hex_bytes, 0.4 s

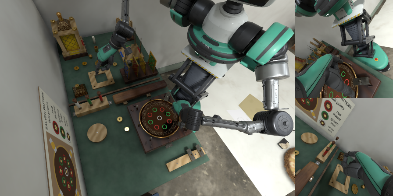R -157 614 524, 0 100 1, -92 0 -39, 0, tips 33 78 95, 28 110 121, 5 40 64, -10 37 58, -22 37 54. L 215 671 298, 0 100 -1, -3 -1 -100, 67, tips 15 11 123, 15 -100 126, 6 -44 74, -10 -40 66, -22 -39 59. Base. Camera 805, 7 86 50, 100 -8 0

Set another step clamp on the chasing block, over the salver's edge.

800800800800800800FEB800800800800800800800800800800800800800800800995C4C82281A80552E4BA800800800800800800800800800800800800800800800800800800
